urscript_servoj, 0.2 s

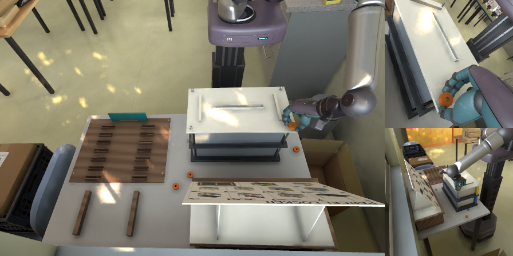R joints -66 78 -55 83 -135 -86 -38, 416 190 254, 0 0 -100, -78 -62 0, 24, tips 15 27 125, 24 65 125, 6 66 125, -10 41 66, -21 40 59. Torso joints 926. Base. Camera 890 -114 917, -57 -7 -82, -3 100 -6
servoj([-1.1490, 1.3658, -0.9660, 1.4495, -2.3512, -1.5003, -0.6711])
rq_move(192)
set_thumb([0.015, 0.027, 0.125])
set_index([0.024, 0.065, 0.125])
set_middle([0.006, 0.066, 0.125])
set_ring([-0.010, 0.041, 0.066])
set_little([-0.021, 0.040, 0.059])
set_torso([0.926])
set_base([0.000, 0.000, 0.0000])

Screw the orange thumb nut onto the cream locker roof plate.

servoj([-1.0603, 1.3632, -0.9544, 1.4339, -2.2255, -1.5826, -0.4501])
rq_move(202)
set_index([0.023, 0.063, 0.125])
set_middle([0.006, 0.062, 0.125])
set_ring([-0.010, 0.041, 0.065])
